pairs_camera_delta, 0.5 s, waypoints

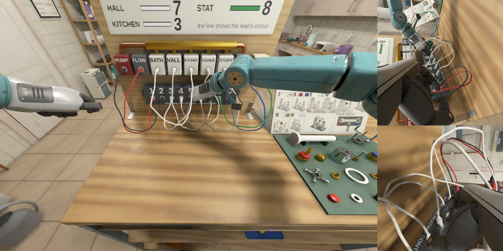R 46 -103 539, 5 11 99, -100 6 5, 10, tips 17 29 106, 18 64 108, 6 43 75. L -284 -36 343, -22 13 97, -94 22 -25, 11, tips 17 -28 106, 17 -66 107, 6 -43 74. Base. Head 0 41. Camera 412, 0 -75 -66

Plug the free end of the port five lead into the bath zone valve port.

R: position x=-37 y=-21 z=+40 rotation rx=+0.3 ry=+0.0 rz=+0.0 grip=+1 thumb thumb_x=+0 thumb_y=+0 thumb_z=+0 index index_x=-1 index_y=+0 index_z=+0 middle middle_x=+0 middle_y=+0 middle_z=+0 | L: position x=+0 y=+0 z=+0 rotation rx=-0.1 ry=+0.0 rz=+0.0 grip=+1 thumb thumb_x=+0 thumb_y=+0 thumb_z=+0 index index_x=+0 index_y=+0 index_z=+0 middle middle_x=+0 middle_y=+0 middle_z=-1 | base forward=+0 left=+0 turn_left=+0.0
